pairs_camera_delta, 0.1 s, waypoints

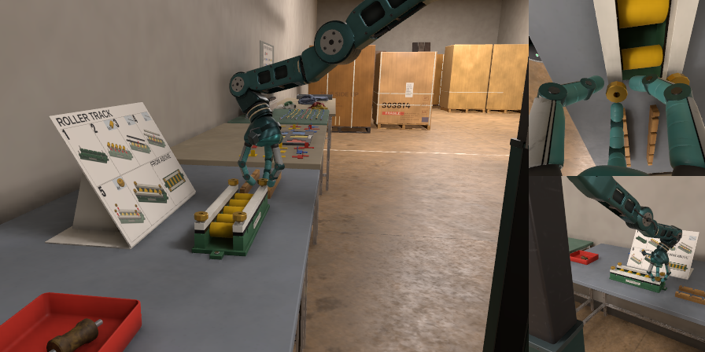R -4 9 1114, -2 97 24, -70 -19 69, 37, tips 0 -27 152, 23 13 152, -23 13 152. Base. Camera 349, 0 -97 -23

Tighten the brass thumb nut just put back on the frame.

position x=+0 y=+0 z=-1 rotation rx=+0.5 ry=-15.4 rz=-3.9 grip=+1 index index_x=+0 index_y=+0 index_z=+0 middle middle_x=+1 middle_y=+0 middle_z=+0 | base forward=-1 left=+0 turn_left=+0.0
